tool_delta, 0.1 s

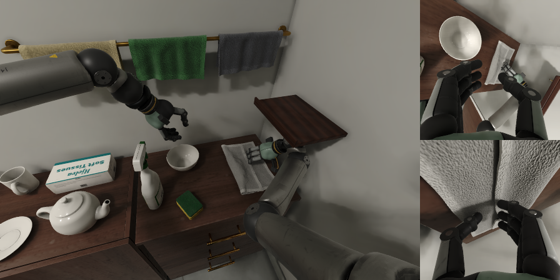R 216 624 559, -42 83 37, -90 -36 -24, 28, tips 0 -23 145, 23 22 147, 0 22 147, -23 22 146. L -109 386 490, 43 83 36, 72 -55 42, 30, tips 0 24 145, 23 -23 147, 0 -23 147, -23 -23 147. Base. Head -8 42. Camera 656, 0 67 74, 100 0 0

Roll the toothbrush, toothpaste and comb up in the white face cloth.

R501498502500500500499t500500500i500501501m500501500r500500500 L500500500500500500501t500501501i500500500m500500500r500499500 B500500500
